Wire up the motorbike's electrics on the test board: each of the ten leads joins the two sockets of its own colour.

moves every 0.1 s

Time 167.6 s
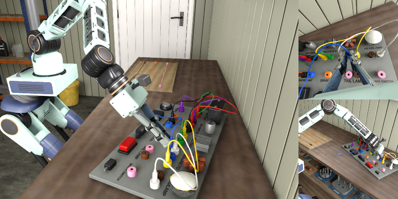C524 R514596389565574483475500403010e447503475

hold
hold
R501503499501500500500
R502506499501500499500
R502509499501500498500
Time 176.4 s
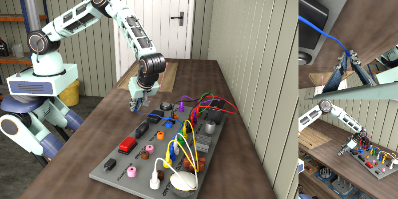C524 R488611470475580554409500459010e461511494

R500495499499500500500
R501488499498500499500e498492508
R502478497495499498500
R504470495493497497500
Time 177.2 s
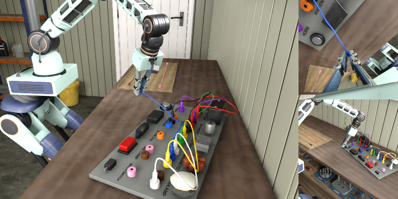C524 R493589466479594529419500441010e453495506

R513473491487482490500
R513474490487482488500
R513477489488482487500e478478519
R512480488489482487500
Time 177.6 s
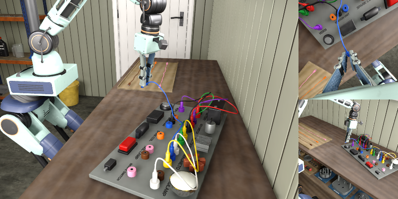C524 R499578462492599506438500421010e444485515

R513484486490482486500
R513487485491483485500
R514491483491483485500
R514494482492482485500
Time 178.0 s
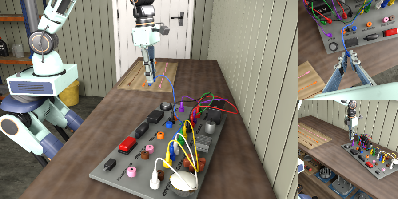C524 R504573456511599495458500409010e434477516

R514497480494482484500
R514498479496483483500
R515499477497483483500
R514500476498482483500
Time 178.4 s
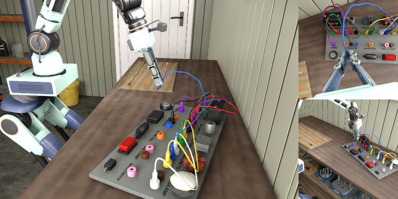C524 R511572447536593494484500401010e428474508

R514503476499482482500
R513507477500483482500
R511519479501484483500
R508531482502485484500
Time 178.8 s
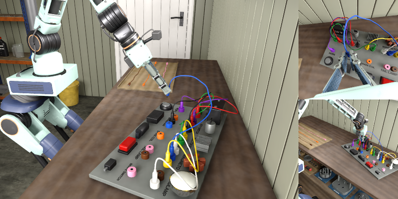C524 R516576437558581506510500401010e427477492

R505536487502488487500e512524460
R502535492501491490500
R501529497501494494500
R500521498
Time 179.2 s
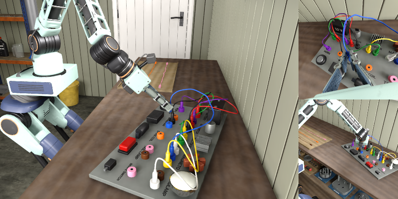C524 R517592432568571517525500403010e432486478

R500514500
R500510501500500500500
R500505500
hold
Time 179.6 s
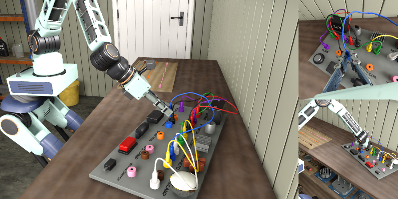C524 R517596432568571517525500403010e433488475

hold
hold
hold
R500503500500500499500
R499506500
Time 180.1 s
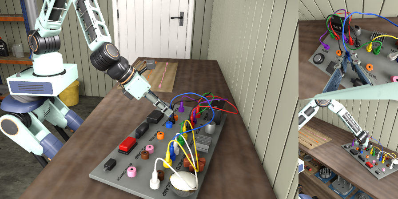C524 R517596432568571517525500403010e433488475

R499509499501500499500
R499510499
R499511500
R499511501500500501500
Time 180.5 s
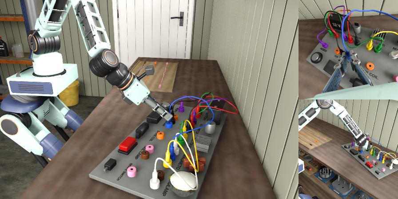C524 R517600432569570518525501403010e434491473

R499512501500500502500
R498515502500500503500
R497516502
R497514503501500503500
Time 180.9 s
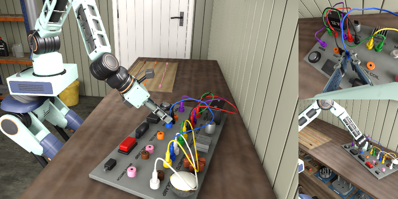C524 R517602432569570518525500403010e435492472

hold
hold
R497510502
R498505501500499502500
R499501501500499501500
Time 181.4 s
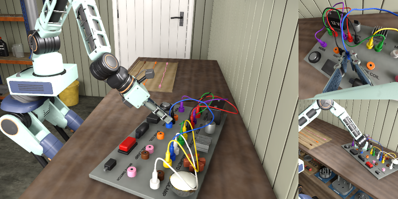C524 R517602432569570518525501403010e434492472

R499497500500500500500
R500496500
hold
hold
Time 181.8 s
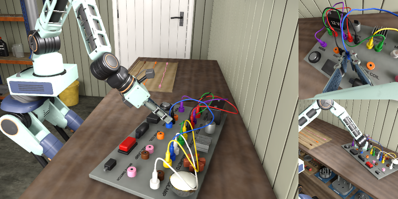C524 R517602432569570518525501403010e434492472

R499496500500500499510
R499496500500500499505
hold
hold
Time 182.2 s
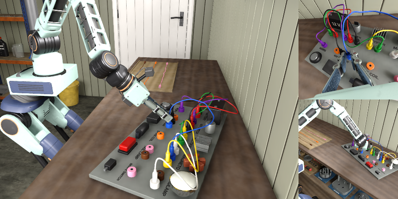C524 R517601432569570518525500403015e434491472

R499499500
R496494500
R492485499
R488474500499499501500
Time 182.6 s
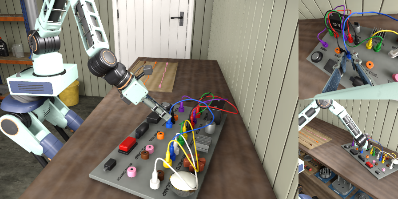C524 R516599432569570518525500403015e432489473

R488465507498496505500
R491461517497492511500
R494464528495489515500
R495470536493487517500e501484538
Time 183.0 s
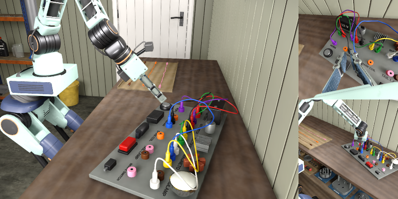C524 R511582438557579520534499406015e428480485

R495480543493486518500
R495492548492486518500
R495501551491486517500
R495504554491487516500
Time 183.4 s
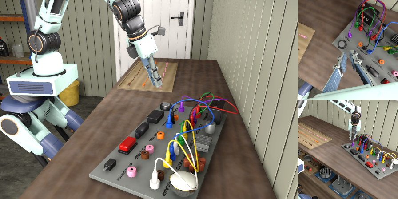C524 R508577459531593518553499415015e428475500

R494505553490487515500
R494505553489487514500
R494506554489487514500
R494506554488487514500e507503535
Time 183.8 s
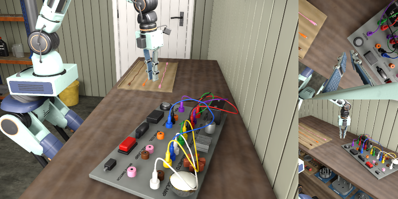C524 R506580482508600506568499427015e429474514

R494506553488487513500e507505536
R494506554487488512500
R494506554487488511500
R494506556486487511500
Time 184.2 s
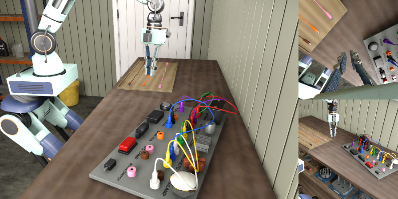C524 R503582506490599486581499441015e431476529

R493508556485487510500
R494508555485487509500
R493511554485487509500
R493515553484487508500e508528548
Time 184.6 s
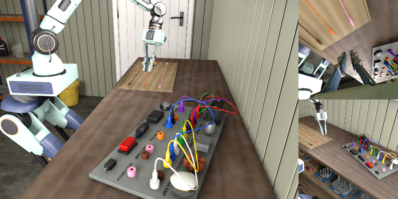C524 R501586530482590461591500458015e435484547

R494520550483487507500
R494525545483487506500
R495527538485489505500
R496525530487491503500
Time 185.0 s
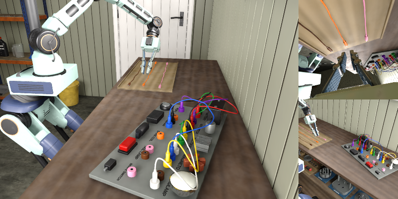C524 R498594548484577439596500474015e437500567

R497520520491493502500
R498514512494495501500
R499507506497497501500
hold
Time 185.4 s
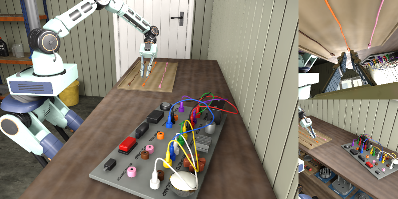C524 R497602556488568427599500483015e438509575

hold
hold
R499501496
R499502491501500500500
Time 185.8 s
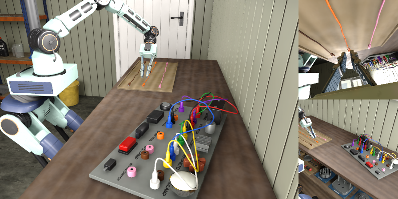C524 R497602556488568428599500483016e438509574

R499502484502500500500
R498503479502500500500
R498506480
R498509485501500499500
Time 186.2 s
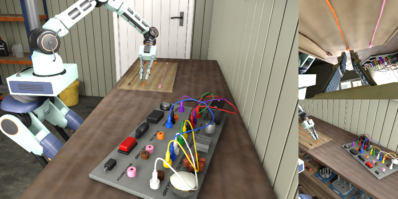C524 R496604548488569429599500484015e438505571

R499509492
R500509498500500500500
R500509500
R500507500
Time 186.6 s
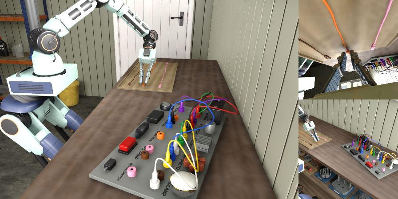C524 R496608546488570429599500483015e438506571

R500504500
hold
hold
R500501501500500500485
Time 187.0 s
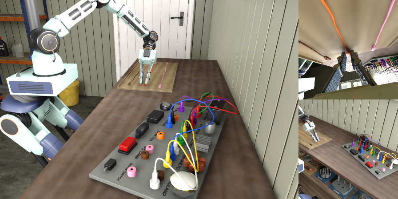C524 R496609546488570429599500483015e439506572

hold
hold
hold
hold
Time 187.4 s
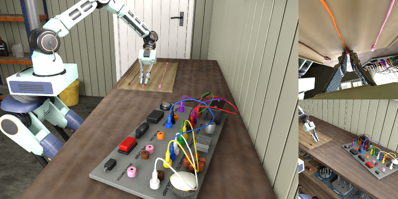C524 R496609546488570429599500483011e439507572

hold
R500498499501500500500
R499492498502500500500
R499482495504500499500
